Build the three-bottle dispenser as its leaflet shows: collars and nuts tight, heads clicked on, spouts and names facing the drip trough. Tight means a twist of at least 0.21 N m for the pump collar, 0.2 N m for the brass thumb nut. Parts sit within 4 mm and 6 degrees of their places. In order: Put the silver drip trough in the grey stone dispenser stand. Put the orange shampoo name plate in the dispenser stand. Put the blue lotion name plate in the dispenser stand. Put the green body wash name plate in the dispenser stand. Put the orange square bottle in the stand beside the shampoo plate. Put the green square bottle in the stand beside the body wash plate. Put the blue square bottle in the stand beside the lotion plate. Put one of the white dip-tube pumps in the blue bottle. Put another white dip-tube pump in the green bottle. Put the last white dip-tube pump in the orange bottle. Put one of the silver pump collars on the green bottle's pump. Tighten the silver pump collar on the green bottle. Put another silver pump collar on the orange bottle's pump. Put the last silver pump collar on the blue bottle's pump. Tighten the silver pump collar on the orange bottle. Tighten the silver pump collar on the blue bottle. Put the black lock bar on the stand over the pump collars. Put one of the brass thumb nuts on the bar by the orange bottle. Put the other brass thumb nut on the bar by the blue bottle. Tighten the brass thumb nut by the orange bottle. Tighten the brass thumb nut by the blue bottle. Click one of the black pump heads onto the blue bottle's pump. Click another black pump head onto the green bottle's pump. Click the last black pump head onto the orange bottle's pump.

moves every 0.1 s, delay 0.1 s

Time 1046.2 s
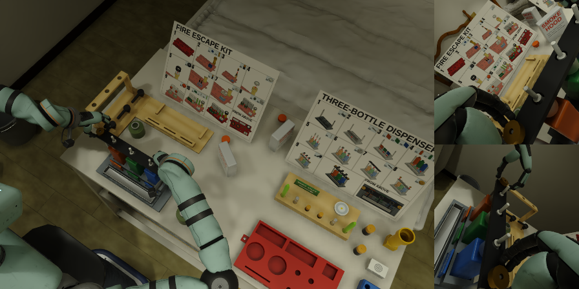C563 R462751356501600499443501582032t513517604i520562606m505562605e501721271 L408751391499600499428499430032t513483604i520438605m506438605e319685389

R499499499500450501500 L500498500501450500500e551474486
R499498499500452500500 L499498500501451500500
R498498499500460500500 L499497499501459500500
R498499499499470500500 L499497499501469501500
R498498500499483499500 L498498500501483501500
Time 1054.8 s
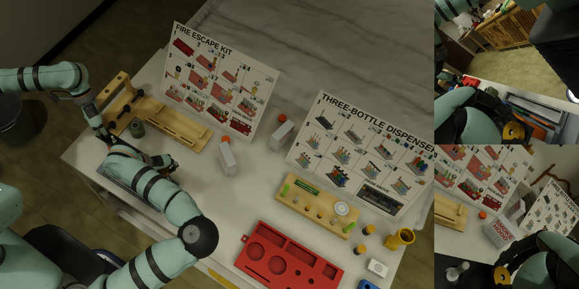C563 R462751356500600500592500540017t510524604i522552605m505554604e490695292 L408751390500600500445500583018t513477604i520446605m504447605e326706396

R500498499500494500500t510528489i496485494m500488495 L499498498500494500500t502474490i498513495m500512495
R500498499500488500500t504512497i498494498m500495498 L499498498500488500500t501489497i499506498m500505498
R500498499500487500500t499500500i500501500m500501500 L499498498500486500500t501500500i500499500m499500500
R499498499500487500500t499499500i500501500 L499498499500486500500t502501500i500498500m500499500
R499498499500486500500t499499500i500501500m500502500 L499499499500486500500t502501500i500498500m500499500
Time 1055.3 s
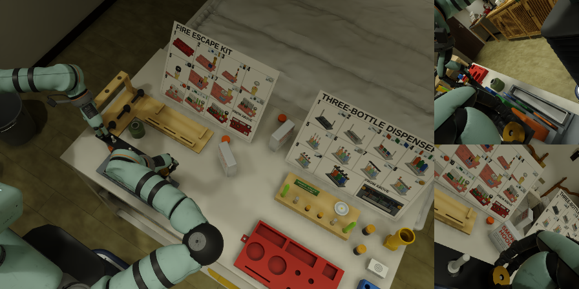C563 R462751356500600500582500557021t512521605i522554605m504555605e493699288 L408751390499600500430500571022t511480605i520445605m504445605e322705395

R499498499500484500500t499498500i500502500m500502500 L500499499500484500500t501501499i500497500m500498499
R499499499500479500500t499496500i500505500m500504500 L500499500500479500500t501504499i500495500m500496499
R500499499501475500500t500495500i499507500m500508500 L499498500500475499500t500505500i500495500m500493500
R500499499501478500500t501496500m501506500 L500497499501478499500t500503500i500496500m501495500e491489496
R500498498500483500500t502499500m501502500 L500498498500484500500t500501501m501497501
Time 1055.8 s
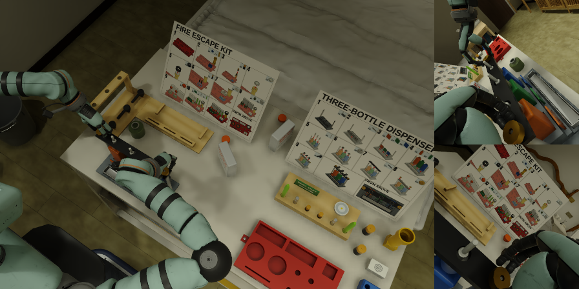C563 R462751356501600500558500582031t511517605i521559605m504561605e497706282 L408751391500600500409500542031t512483604i520440605m504440605e316702394

R500498499500491500500i499501500 L499499499500492500500
hold
Lt500499500
L500498499500500500500
hold
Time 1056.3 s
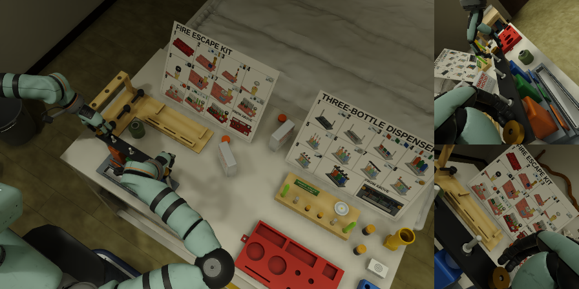C563 R462751356501600500548500588032t513517605i520561605m505562605e499708278 L408751391500600500405500532033t512483605i520439605m505438606e314699393

hold
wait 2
Rt500506500i500494500m500496501 Lt500495500i500504500m500506500
R500499499500500501500
Ri500494500m500495500 Lt500495500i500504500m500506500
Rt500499500i500494500m500494500 Lt500495500i500504500m500506500
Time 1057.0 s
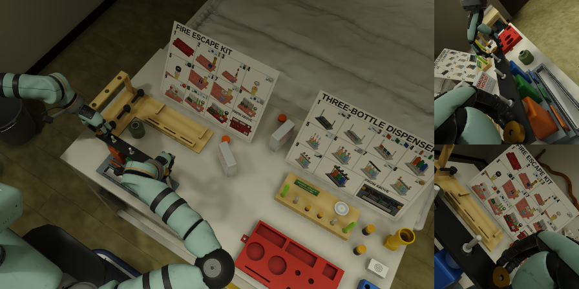C563 R462751356500600500548500588024t513520605i520556606m505558606e499708278 L408751390500600500405500532024t512479605i520442605m505443606e315699393

R499499499t500499500i500494500m500494500 Lt500501500i500504501m500503500
Ri500499500m500495500 Lt500501500i500504500m500501499
R499499499500503500500t500507499i499496499m500497499 L499499499500503500500t501494498i499502499m500504498
R499499498500506500500t502520495i498491497m500493497 L498498499500506499500t502480494i498506497m500510496
R499498498500509499500t503530489i497485495m499488494 L499498499500508499500t502475491i498509496m500512495
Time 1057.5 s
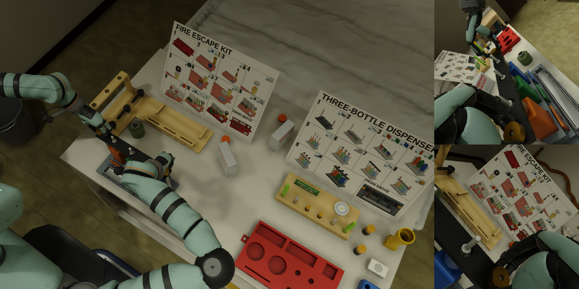C563 R462751356500600500551500586021t513520605i520553606m505554606e499708278 L408751390500600500406500535021t513479604i520445605m505445605e315700393

R499498499500511500500t504532486i497483493m499485492 L499498499500511500500t502477492i499510497
R500498499500512500500t504532486i497482493m499484492 L499498498501512500500i499511497m499512495
R500498498500512500500t503529488i498484494m499485493 L500498498501512500500t501479493
R500498498500512500500t503524491i498487495m499487494 L500498498500512501500t501478492m499513495
R500498498500512500500t504527490i497486495m499486494 L500498498500512501500t501479493m500512495
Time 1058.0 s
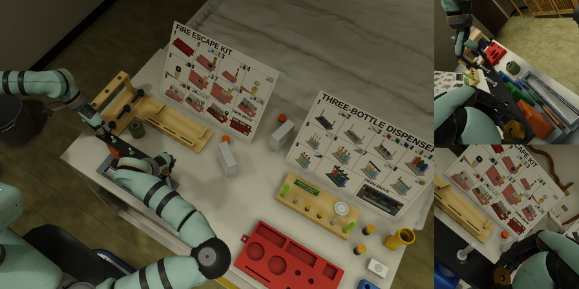C563 R461751356500600500568500573017t511523604i521551605m505554605e497705283 L408751391500600500416500554018t513476604i521445605m504446605e317703394

R500498498500512499500t506530487i496485494m499484492 L499498498500512500500
R500498498500513500500t507531487i497484494m499483492 L499498498500512500500
R501498498500513500500 L500498498500512500500
R501498497500512500500i497485494 L500498498500512500500t501476491i498512496m500513494
R500498497500512500500t508532486m498482491 L499498498501512500500t501478492i498511497m500512495e511500501
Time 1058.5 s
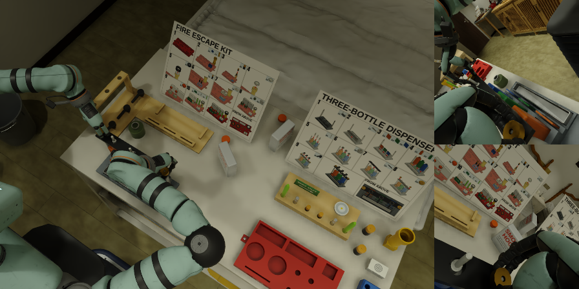C563 R461751356500600500583500556016t509523604i522549605m507554606e494700288 L408751391500600499431501572018t513476604i521445605m504446605e322705395

R500498497500512500500 L500498498501511500500t501479493i498510497
R500498497500510500500t510531486 L500498497500509500500t501478492i497511497m501513495
R500498497500508500500 L500498497500507500500t500480492m501512495
Li498510497
R501498496499502500500t512531486 Lt500479493
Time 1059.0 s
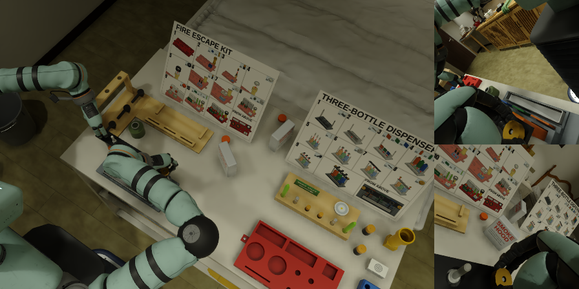C563 R461751357500600501592500540016t509523604i520549605m505555606e490695292 L408751391501600500445501583019t513476604i520445605m505446606e326706396

hold
hold
R500498498500500500500
L499498498500501501500
hold
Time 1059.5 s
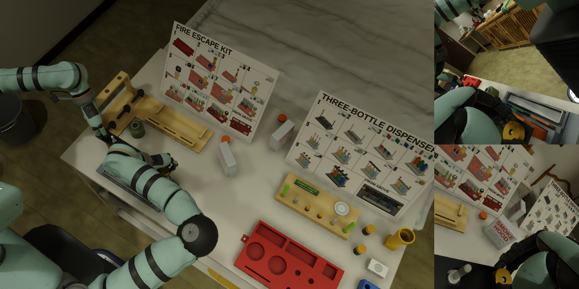C563 R461751357500600500592500540016t512523604i520550605m505555606e490695293 L408751390500600500445500583019t512476604i520446605m505446606e326706396

hold
R500498498500500500500
hold
hold
hold
R500498498500500500500
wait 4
R500498497500496500500t505518494i498492497m500489495 L500499498501494500500t501488496i499506498m500507497
R501498496500490500500t500502500i500499500m500499500 L500499498501488500500t500499500i500501500m500501500
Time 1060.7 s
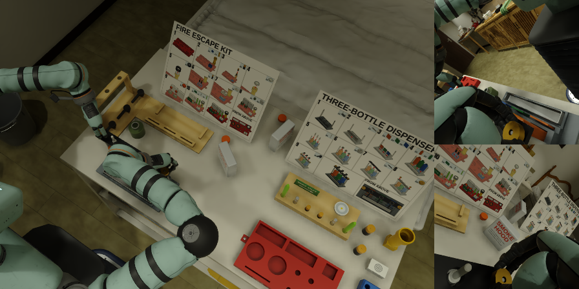C563 R461751357500600500591500542016t512523604i520550605m505554606e490695293 L408751390500600500444500583019t512477604i520446605m505446606e326706396

R501498496500488501500t500499500i500501500m500501500 L499498498500487500500t500501500i500499500m500499500
R501499497500487501500t499498500i500501500m499502500 L499498499500486499500t501501500i500498500m500498500
R500499497500485500500t499498499i499501499 L500499499500486499500t501501500i500498500m500498500
R500498498500484500500i499501500m500503500 L500499499500484500500t501502500i500497500m500498500
R500499499500479500500t499494500i500509499m500507500 L500498499500479500500t501506500i500494500m500494500
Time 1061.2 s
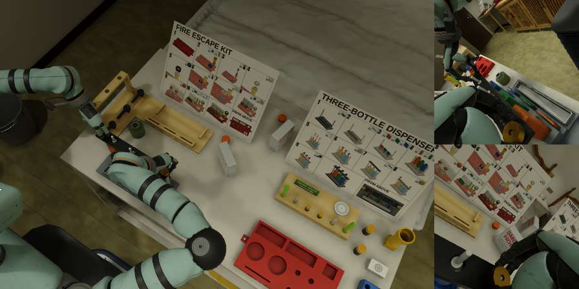C563 R462751356500600500575500566023t513520604i520554606m504557606e495702286 L408751390500600500422500562025t511480605i521443605m505443606e319704395

R500499498500474500500i500510499m501505499 L500498499500475500500t502505500i499496500m500495499
R500498498501477500500 L500498499500478500500t501503500m500497499e491489496
R500498499501483500500t501500500i500503500 L500498499500484499500t501500500
R500499500500491500500t501501500i500499500 L500498499500492499500i500499500
R499499500 L499499500500497500500
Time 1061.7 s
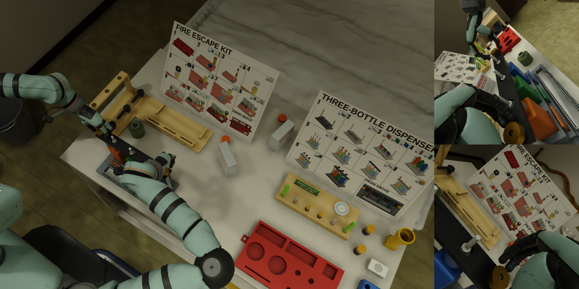C563 R462751356500600500548500587035t512515604i520563605m505562605e499707278 L408751390500600500406500533033t512484605i520439605m505438605e315700393

Rt500501500
L499498499
hold
hold
L500498498
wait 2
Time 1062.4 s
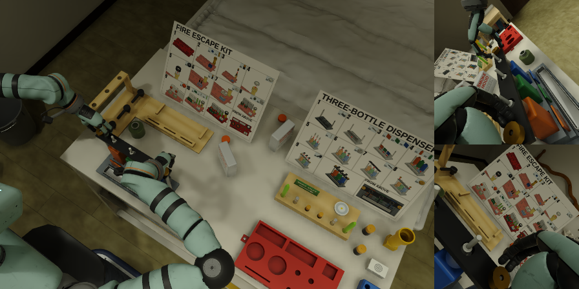C563 R462751356500600500548500588033t513517604i520562605m505562605e499708278 L408751390500600500405500532033t513483605i520438605m505438605e314699393

L500498499
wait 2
Rt500504500i500496500m500496500 Lt500495500i500505500m500504500
hold
Rt500504500m500496500 Lt500495500i500505500m500504500
Rt500504500i500496500m500496500 Lt500495500i500505500m500504500
Rt500501500m500496500 Lt500501500i500505500m500504500
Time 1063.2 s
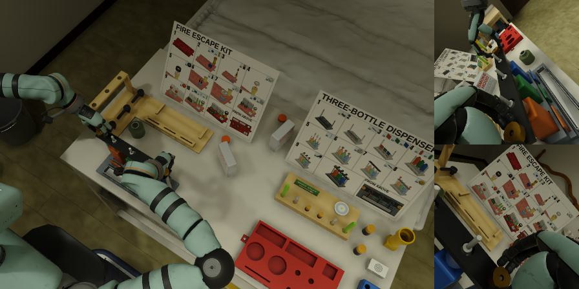C563 R462751356500600500548500588025t513520604i520557605m505557605e499708278 L408751390500600500405500532023t513479605i520444605m505443605e314699393

Rt500499500i500496500m500496500 Lt500501500i500505500m500504500
R500499499500503500500i500496500m500501500 L500499499500503500500t500498500i500501500m501500500
R499499499500506500500i500498500m500501500 L499499499500506500500t501484496i499505498m500504498
R499498499500509500500t501510498i499497499m500496499 L499499499500509500500t503473491i498510496m500509496
R499498498500511500500t501519495i499494498m500491497 L499499499500511500500t503467485i498515494m499514493
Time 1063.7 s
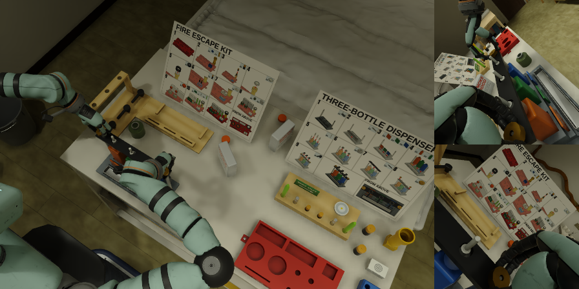C563 R462751356500600500553500585024t513519604i520554605m505556605e499707279 L408751390500600500407500538020t513478605i520446605m505445605e315700393

R500499498500512500500t501515496m500493497 L500498498500512500500t503469486
R500499499500512500500t502516496i499493498m499492497 L501498498500512500500i498516494
R500498499500512500500t504519494i498491497m499491496 L501498498500512500500t502470487m500514494
R500498499500512500500t505522493i498490497m499489496 L501498498501512500500
R500498499501512500500t506525491i498489496m500488495 L500498498501512500500
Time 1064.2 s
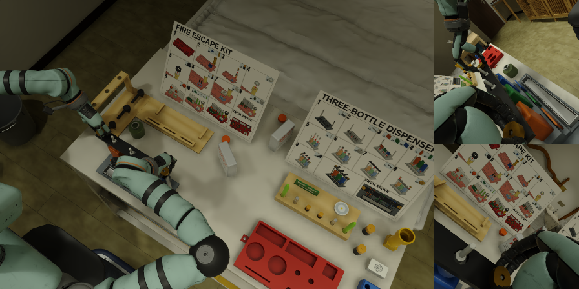C563 R461751356500600500571500570019t510523604i520553605m505555605e496703284 L408751390500600500418500558017t514476604i521447605m505446604e318703394

R500498499501512500500t507528488i498488495m499487494 L500498498500512500500
R501498498500512500500t508530487i498488495m499486493 L500498498500512500500
R501498498500512500500t508529488 L500498498500512500500
R501498498500513500500m500485493 L500498498500512501500e512500501
R501498497500512500500 L500498498500512501500
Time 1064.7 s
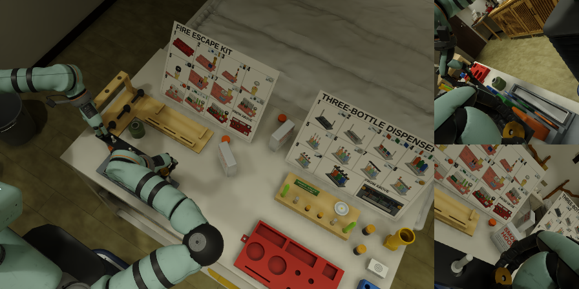C563 R461751357500600500585500552017t511524604i520551604m505555605e493699289 L408751390500600500434500575017t514476604i521447605m506445605e322705395

R501498497500510500500 L500498497501510500500
R501498497500508500500 L500498497501507500500
L500498497500504500500
hold
Rt509528488i498491497m498484493
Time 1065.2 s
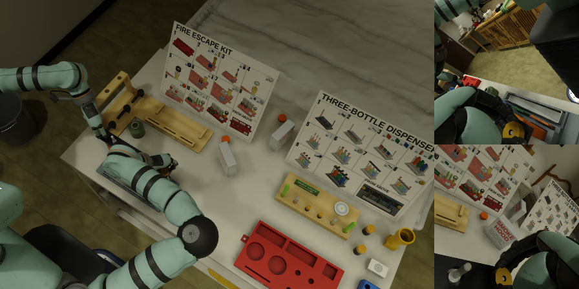C563 R461751357500600500591500540017t510524604i520551604m507555605e490695292 L408751390500600500445500583017t514476604i521447605m506445605e326705396

hold
R500498498
hold
hold
Rt510528488m497483492
R500498498
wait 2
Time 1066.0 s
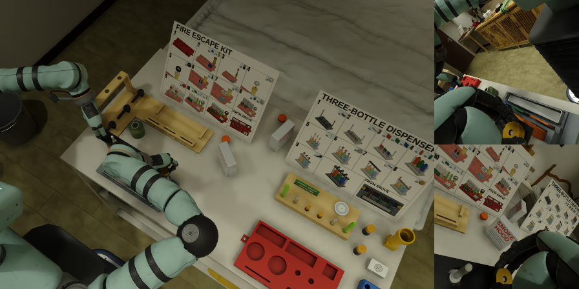C563 R461751357500600500591500541016t512524604i520550604m504556605e490695292 L408751390500600500445500583017t514476604i521447605m506445605e326705396

hold
R501498497500499500500t507526489m501484493 L501498498500499500500t501471487i497513495
R501498496500495500500t503513496i499496499m501492497 L500498498500494500500t500485496i498506498m499507498
R502498496500491500500t499500500i500500499m499500500 L500498497500489500500t500501500i500501500m500500501
R502498496500488500500t499499500i500501500m499501500 L501498497500487500500i500499500m500499500
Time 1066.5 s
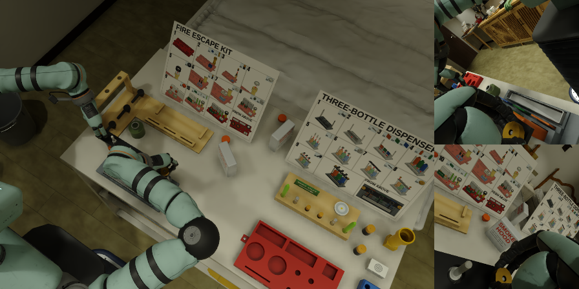C563 R461751357500600500588500548018t514524604i521552604m504556605e491697290 L408751390500600500438500578019t513477605i521447605m505445605e324705395

R501499497500486500500t499499500i500501500m499502500 L500499498500486500500t501501500i500498500m500499500
R501499497500485500500t499499500i500501500m500503500 L500499499500486500500t501501500i500497500m500498499
R501499498500484500500t499497500i500502500m500504500 L500498499500484500500t501502500i500496500m500497500
R500499499500479500500t499494500i499507500m501504500 L500498499500479500500t501506499i500494500m500493499
R500499499500475500500i499508500 L500498499500476500500t500505499m500495500
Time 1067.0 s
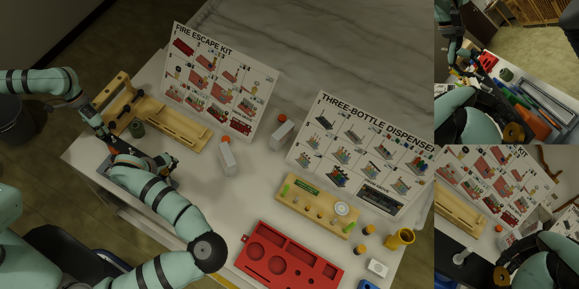C563 R462751356500600500572500569025t514520604i521555605m503559605e495701285 L408751390500600500419500558026t513480605i521443605m506442605e319704395

R500498498500477500500t499496500m502501500 L500498499500479500500t499503500i499496500m500498500e491489496
R500498498501482500500t499499500i500502500 L500498499500484499500t499500500
R500499499501491500500t500501500i500500501m501500500 L500498499501491499500
hold
R499498500500500501500 L499499500500500500500
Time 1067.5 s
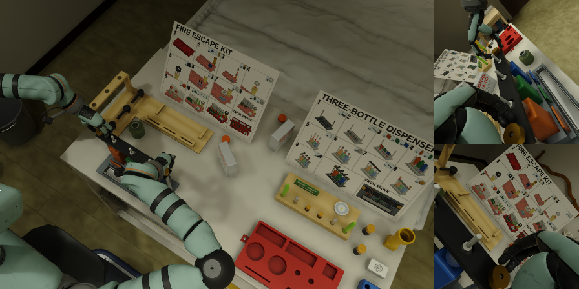C563 R462751356500600500548500588032t513517604i520562605m505561605e499708278 L408751390500600500405500532033t513484604i520438605m506439605e314699393

hold
hold
Rt500502500i500496500m500498500 Lt500497500i500502500m500502500
Rt500505500i500494500m500495500 Lt500495500i500504500m500504500
Ri500494500 Li500504500m500504500
Rt500504500i500494500m500495500 Lt500496500i500504500m500504500
